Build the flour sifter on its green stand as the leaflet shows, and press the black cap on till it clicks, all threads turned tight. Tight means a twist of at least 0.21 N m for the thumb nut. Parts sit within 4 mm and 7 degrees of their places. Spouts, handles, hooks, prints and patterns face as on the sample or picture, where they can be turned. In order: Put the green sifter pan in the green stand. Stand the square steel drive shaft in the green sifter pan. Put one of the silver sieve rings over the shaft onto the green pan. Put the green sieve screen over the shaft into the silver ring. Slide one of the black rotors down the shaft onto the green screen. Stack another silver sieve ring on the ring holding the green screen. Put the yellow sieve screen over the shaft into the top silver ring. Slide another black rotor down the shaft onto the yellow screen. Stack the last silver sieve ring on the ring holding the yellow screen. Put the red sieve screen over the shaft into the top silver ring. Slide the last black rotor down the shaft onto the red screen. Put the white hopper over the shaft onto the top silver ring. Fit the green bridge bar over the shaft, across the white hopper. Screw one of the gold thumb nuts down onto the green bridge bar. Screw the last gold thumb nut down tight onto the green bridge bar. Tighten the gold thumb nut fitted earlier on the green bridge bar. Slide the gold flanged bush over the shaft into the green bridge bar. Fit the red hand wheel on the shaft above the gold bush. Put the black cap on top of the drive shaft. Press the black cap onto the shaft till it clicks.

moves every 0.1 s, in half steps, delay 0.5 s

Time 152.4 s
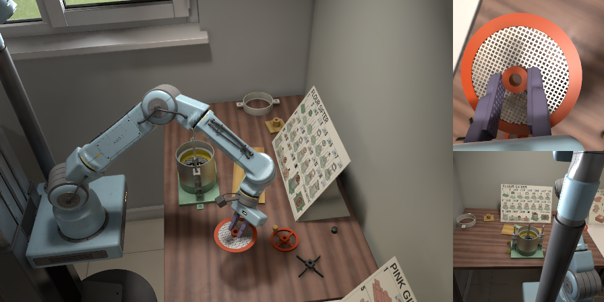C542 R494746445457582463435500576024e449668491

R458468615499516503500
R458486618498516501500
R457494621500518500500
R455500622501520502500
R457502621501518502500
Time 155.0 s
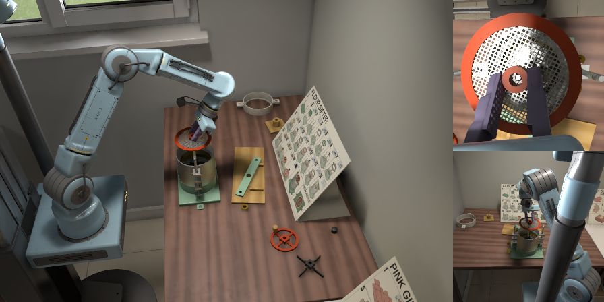C542 R464733529445582485472498596024e419658523

R500558500e513530527
R500548500
R500532500
R500518500
R500506500
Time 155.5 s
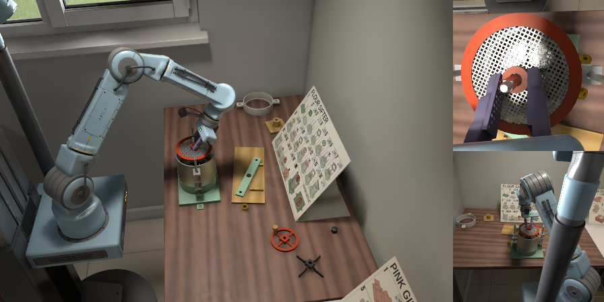C542 R464747529444582485472498596024e423664528

hold
hold
R500500500500500500511
hold
hold
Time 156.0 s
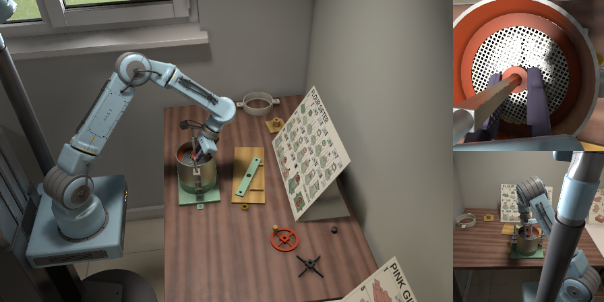C542 R464756529445582485472499596024e425668531

hold
R501494502
R499486503
R498466504
R499444503
R500420500
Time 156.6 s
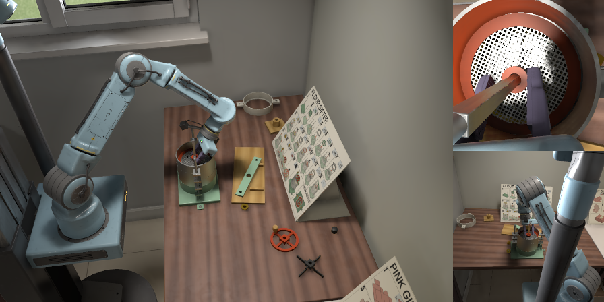C542 R464756529445582485472499596036e425668531

R502398499
R506390491500496500500e476460463
R516400480500488500500e487472465
R528428465501480502500e504484469
R543460448501472502500
